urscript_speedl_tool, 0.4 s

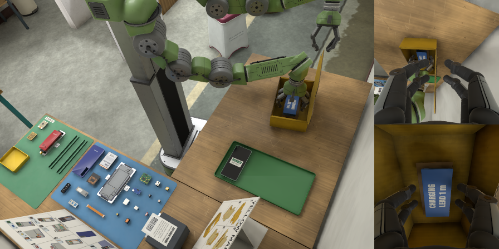R 293 1095 845, -1 100 0, -94 -1 34, 80, tips 18 -48 146, 18 48 147, -18 48 147, -18 -49 147. L 429 910 990, -16 86 -48, 95 0 -32, 29, tips 19 23 147, 18 -23 147, -18 -22 147, -18 23 147. Base. Camera 1128, -14 80 58, 98 17 0

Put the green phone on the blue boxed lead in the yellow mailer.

speedl(in_tool([0.102, 0.010, -0.154, 0.00, 0.00, 0.00]), a=5) # right
rq_move(93) # right
set_thumb([0.000, 0.000, 0.000]) # right
set_index([0.000, 0.000, 0.000]) # right
set_middle([0.000, 0.000, 0.000]) # right
set_ring([0.000, 0.000, 0.000]) # right
speedl(in_tool([0.001, -0.001, -0.001, 0.00, 0.00, 0.00]), a=5) # left
rq_move(195) # left
set_thumb([0.000, 0.000, 0.000]) # left
set_index([0.000, 0.000, 0.000]) # left
set_middle([0.000, 0.000, 0.000]) # left
set_ring([0.000, 0.000, 0.000]) # left
set_base([0.000, 0.000, 0.000])
